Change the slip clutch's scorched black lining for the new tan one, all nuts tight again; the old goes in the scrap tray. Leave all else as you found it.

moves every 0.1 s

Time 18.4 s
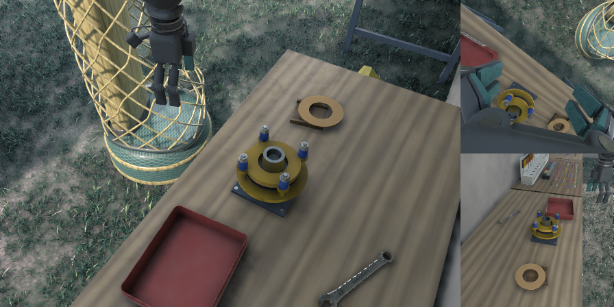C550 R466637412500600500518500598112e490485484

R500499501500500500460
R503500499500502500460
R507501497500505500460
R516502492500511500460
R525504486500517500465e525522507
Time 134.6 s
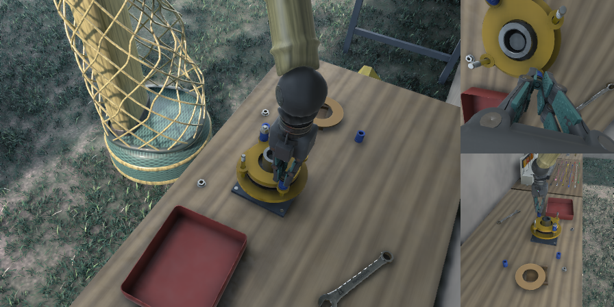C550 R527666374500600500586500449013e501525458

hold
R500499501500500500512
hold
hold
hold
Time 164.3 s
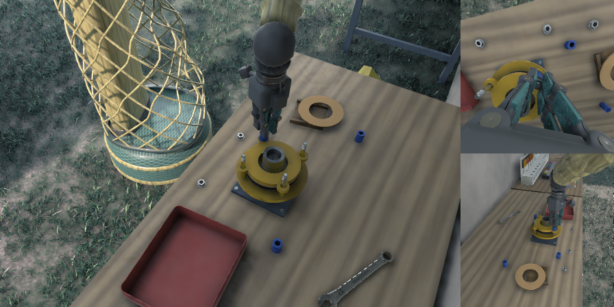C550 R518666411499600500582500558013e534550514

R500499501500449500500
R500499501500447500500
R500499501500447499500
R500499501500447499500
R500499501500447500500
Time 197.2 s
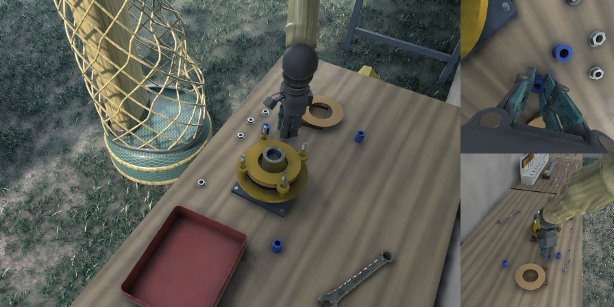C550 R537696435499600500487500599019e537557524

hold
hold
R500500500
hold
hold
hold
R500500500500500500517
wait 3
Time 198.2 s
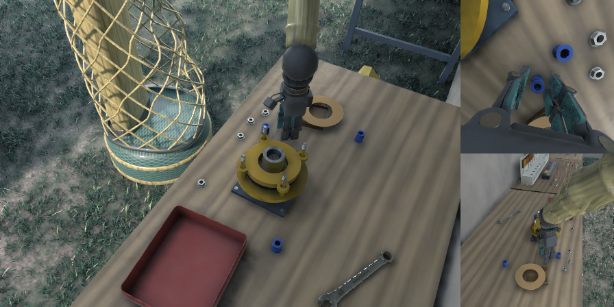C550 R538696435499600500487500599036e537557524

hold
hold
R500494501
R499488501
R499477499500496500500
R499467497500490500487
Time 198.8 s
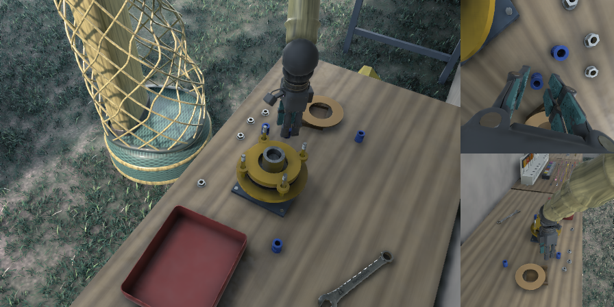C550 R537691435499600500485500599036e536554525

R499458490500485500500
R496455484500482500500
R496454479500481500500
R496456476500480500500
R494462470500480500500
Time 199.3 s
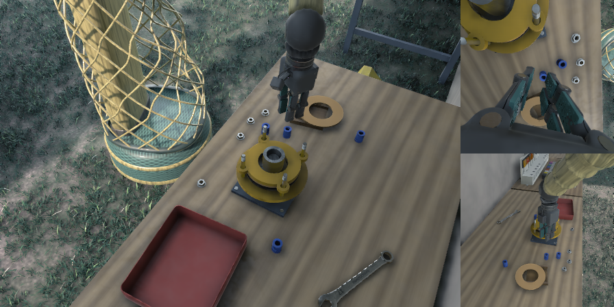C550 R536667426500600499454501589023e533538523

R493469464500480500500
R492480456500480500500
R491490453500481500500
R491496455500483500500e490499457
R492500461500484500500
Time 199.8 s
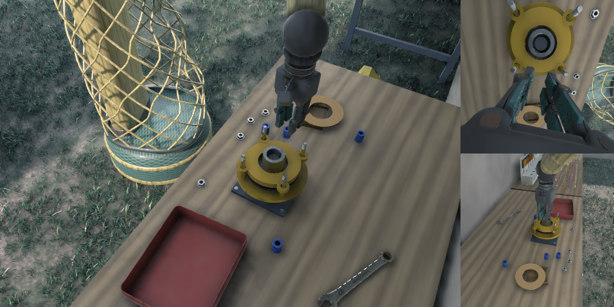C550 R531658403500600500425500567023e528534504

R494508472500486500500
R497515482499489500500
R499516492499493499500
R500513498499496499500
R500506501500498500500
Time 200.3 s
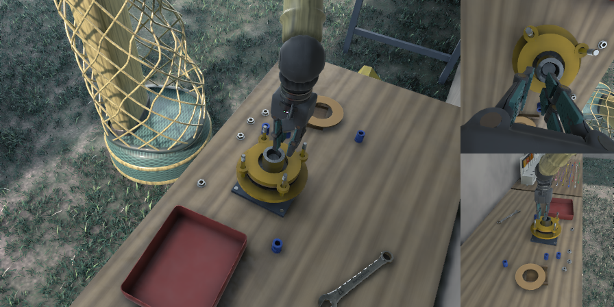C550 R529664394500600499415500552023e526538494

R500501502500499500500
hold
hold
hold
R499502501
R499504502
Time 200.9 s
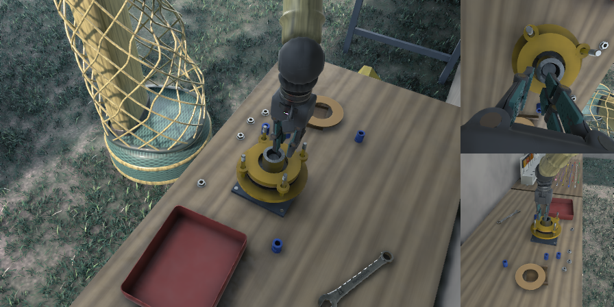C550 R529665394500600500414500551023e526539494

R499505501501500500500
R500505500
R500505500
R500505501
R500504501
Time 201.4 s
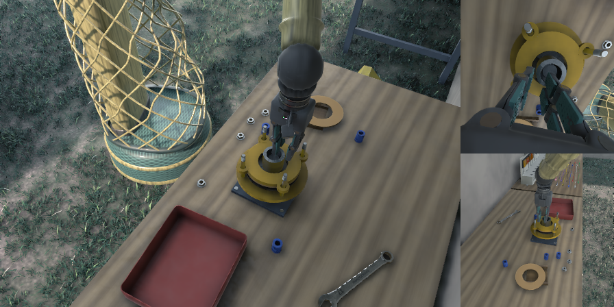C550 R529668395500600501414500551023e526541493

R500504501
R499505501
R500507501
R501506501
R500504501
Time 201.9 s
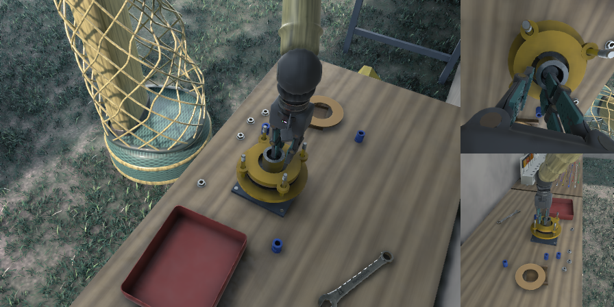C550 R529671395500600501414500551023e527543492

R500502501
R500501501
hold
hold
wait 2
R500499501500500500477
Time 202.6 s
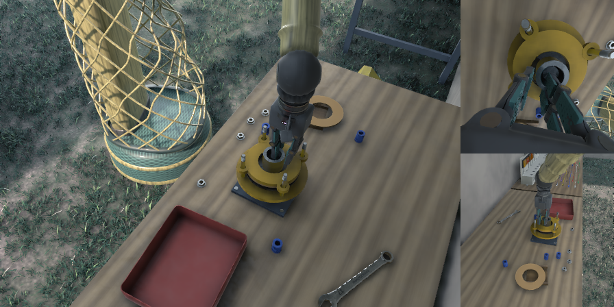C550 R529672395500600500414500551023e527543492

hold
hold
hold
hold
hold
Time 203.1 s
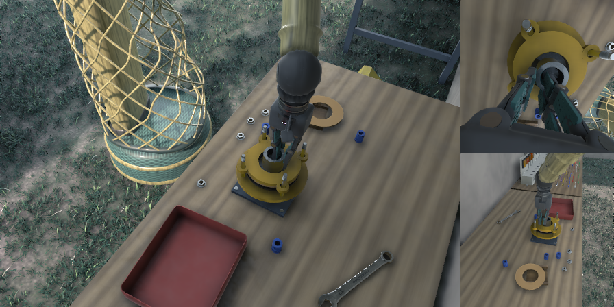C550 R529672395500600500413500550016e527543492

R500497501500502500500
R501495501499502501500
R501492500498502502500
R500488500498501503500
R500482500
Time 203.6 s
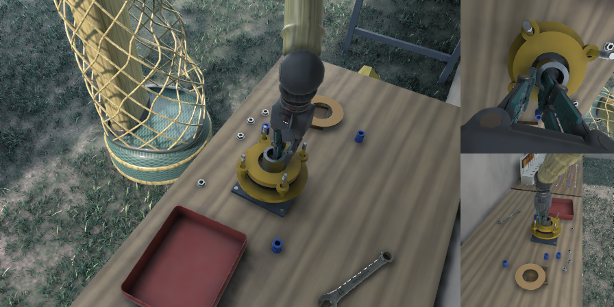C550 R529671394497600499414498551016e527544494

R500476500
R500472501
R500471501
R500471501
R500465501
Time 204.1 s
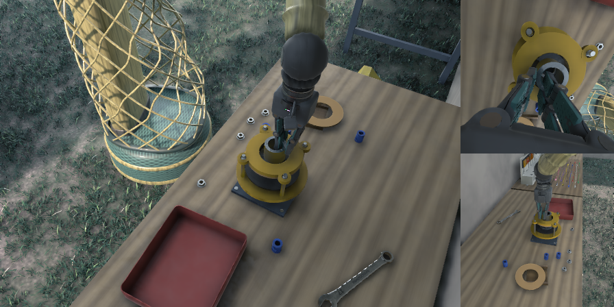C550 R529662394498600499414499551015e527539496

R500466502
R500471502e499489506
R499481502e499493502
R499486500e500496503
R499489501e501499503
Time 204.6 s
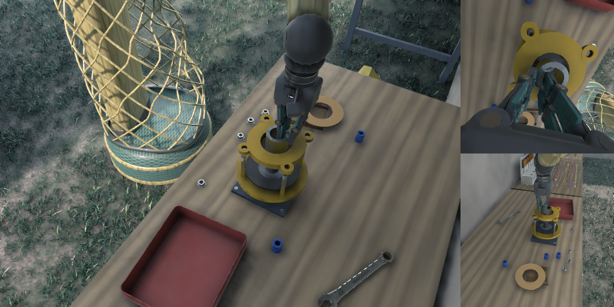C550 R529653394498600499414499551015e526533498

Re501501503
R499491503499500502500
hold
R499492502499500503500
R500489502
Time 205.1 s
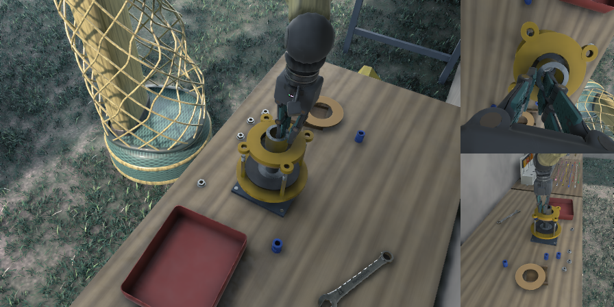C550 R529653394497600499414498551015e526533499

R502486503
R510484505
R519485507
R530489509
R537493511e506508511
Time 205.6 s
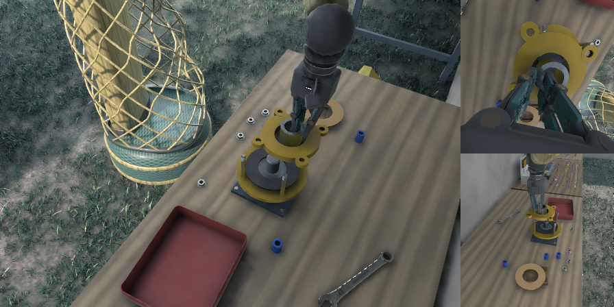C550 R539650396496600499414497551015e528534502

R541495512
R542494512
R543493513
R543494513
R540499512
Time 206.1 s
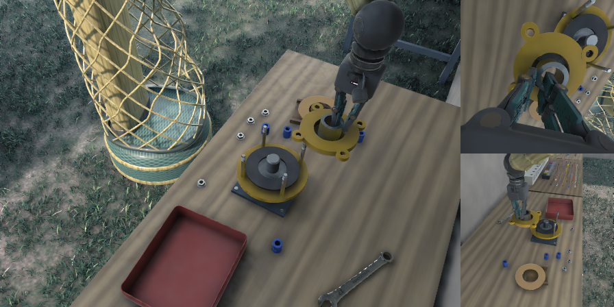C550 R563651402496600499414497551015e531542507

R535505511
R528514509
R522522507
R515530505e502525494
R511534504
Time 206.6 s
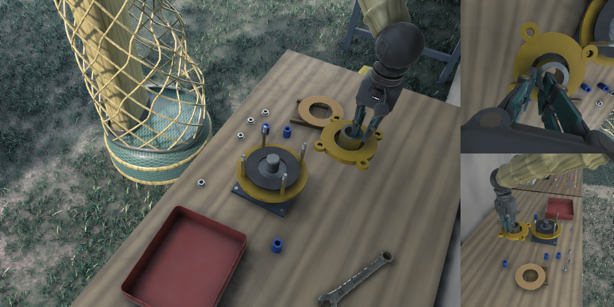C550 R577666405496600499414498551015e533554505

R508535503
R506535503
R503530502
R501523502
R498514502
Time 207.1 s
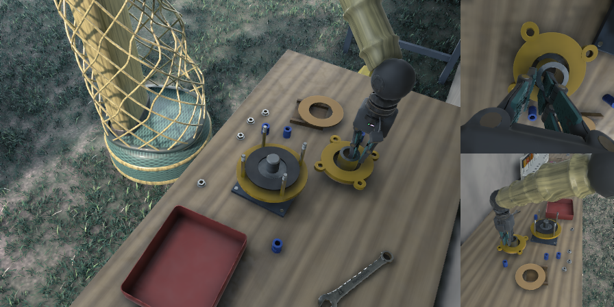C550 R580685406497600499414498551015e533570501

R497507501
R498502501
R499499501
hold
hold
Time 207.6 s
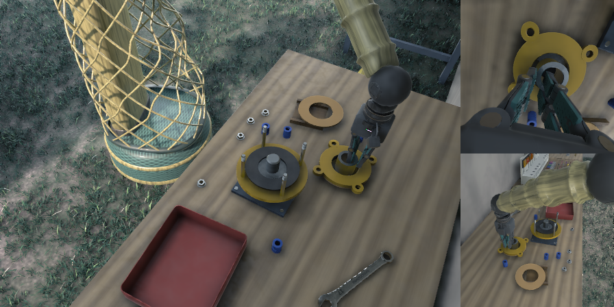C550 R580690406496600499414498551015e532574500

R498501502501500498510
R498501502501501496508
R498501502501500498500
R499501501
hold
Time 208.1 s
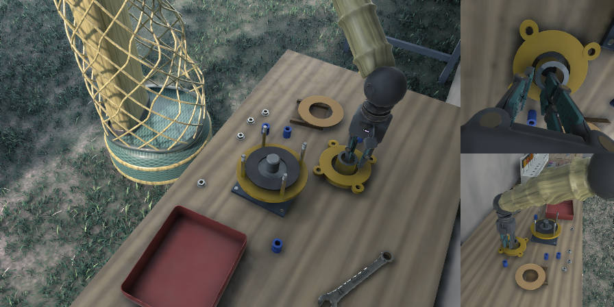C550 R580690406500600500414500551023e532573499

hold
hold
hold
R499494501
R499488500
R499476500
